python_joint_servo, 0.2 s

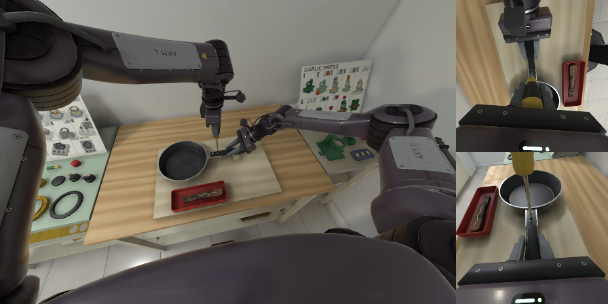R joints 82 46 -110 82 -29 37 -132, 542 -103 71, 0 77 -64, 100 0 0, 28. L joints 121 -9 -129 69 -59 43 -112, 543 -50 209, 0 0 -100, -98 21 0, 29. Torso joints 730. Base. Camera 128 -16 632, 59 -11 -80, -19 -98 0
right.servo_j([1.434, 0.802, -1.916, 1.426, -0.511, 0.641, -2.308])
right.gripper.move(0.028)
left.servo_j([2.104, -0.162, -2.246, 1.198, -1.021, 0.749, -1.958])
left.gripper.move(0.029)
torso.move(0.730)
base.move(0.000, 0.000, 0.000)

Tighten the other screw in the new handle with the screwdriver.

right.servo_j([1.435, 0.798, -1.918, 1.419, -0.514, 0.646, -2.310])
right.gripper.move(0.000)
left.servo_j([2.105, -0.163, -2.258, 1.207, -1.000, 0.749, -2.302])
left.gripper.move(0.000)
